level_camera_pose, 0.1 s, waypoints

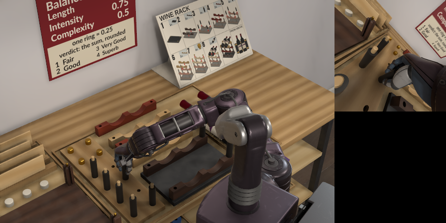R -139 1144 1201, 0 100 0, -64 0 77, 14, tips 13 25 105, 20 51 105, 5 53 105, -8 33 53, -17 33 48. Base. Camera 1209, 0 61 79, 100 1 0
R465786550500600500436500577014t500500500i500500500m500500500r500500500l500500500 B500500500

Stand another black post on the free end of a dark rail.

R468778551500600501436499577000t501511497i499496499m500493497r500500498l501501498
